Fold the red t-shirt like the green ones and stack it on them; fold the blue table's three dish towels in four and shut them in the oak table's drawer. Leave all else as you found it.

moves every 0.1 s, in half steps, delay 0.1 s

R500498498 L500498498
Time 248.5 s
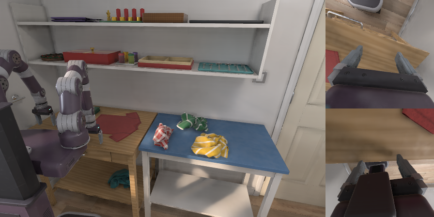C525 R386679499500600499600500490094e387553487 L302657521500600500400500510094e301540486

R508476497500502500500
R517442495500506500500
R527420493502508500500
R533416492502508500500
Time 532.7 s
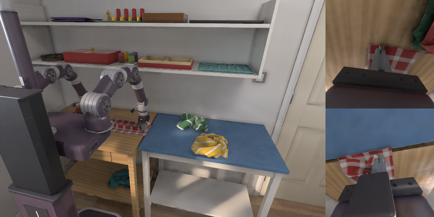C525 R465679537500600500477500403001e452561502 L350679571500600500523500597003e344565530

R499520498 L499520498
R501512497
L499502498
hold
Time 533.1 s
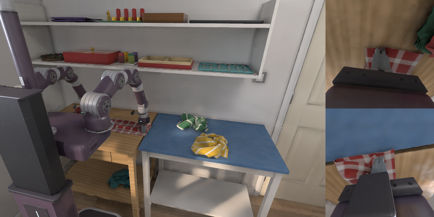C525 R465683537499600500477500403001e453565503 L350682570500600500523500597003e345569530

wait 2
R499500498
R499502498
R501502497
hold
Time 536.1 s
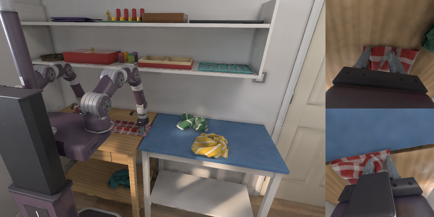C525 R464680533500600500477500403040e453562501 L349678565500600500524500597052e344563529

R502426493500500500505 L500428487
R505428490 L502430479
R508426487498500501505 L503432470
R510426484 L504434461
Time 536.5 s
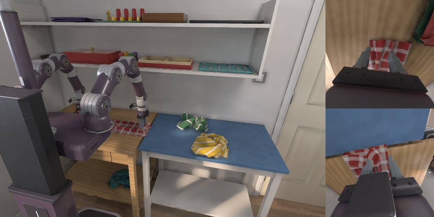C525 R465665531500600501477501403052e452549497 L349664561500600500524499597052e344550524

R511432482 L503438457
R506456486 L501460470
R502482493500500500500
R500498500
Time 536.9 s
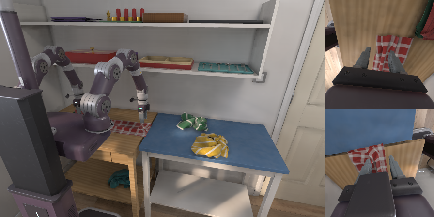C525 R467653528500600500477500403052e451538492 L350653554500600501524499597052e344538518

L500500500
hold
hold
hold
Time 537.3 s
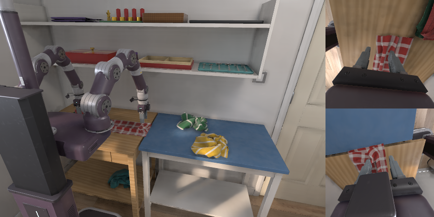C525 R467654529500600500477500403052e451538491 L350654555500600500524500597052e344538518

R501498496 L499498496
hold
R499498498 L499498498
hold
hold
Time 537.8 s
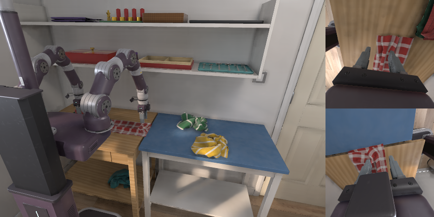C525 R467654529500600500477500403052e451538491 L350653554500600500524500597052e344538518

B498499500
B490496500
B479492500
B468488500
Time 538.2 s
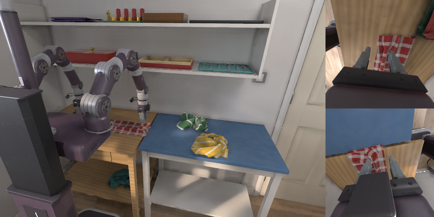C525 R467654527500600500477500403052e452538489 L350654552500600499524501597052e344538516

B458484500
B450481500
B445479500
B441478499
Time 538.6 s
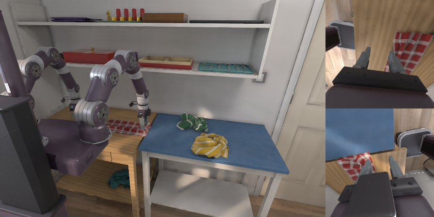C525 R469653508500600500477500403052e454538471 L352653534500600500524500597052e346537497

B438477499
B439477500
B441477500
B446479500
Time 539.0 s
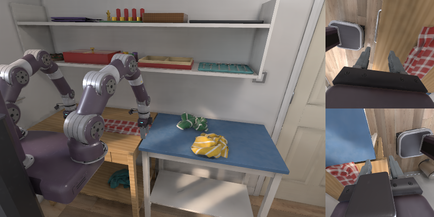C525 R473653477500600500477500403052e457538444 L356653503500600500524500597052e350538470

B453482500
B461486500
B470489499
B481493499
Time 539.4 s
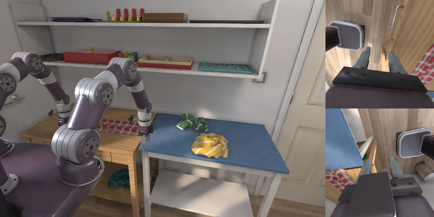C525 R476653457500600500477500403052e460538422 L359653482500600500524500597052e353538448

hold
hold
hold
hold
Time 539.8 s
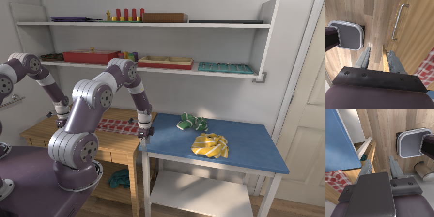C525 R476654454500600500476500403052e461538416 L359654480500600500524500597052e353538443

hold
hold
hold
hold
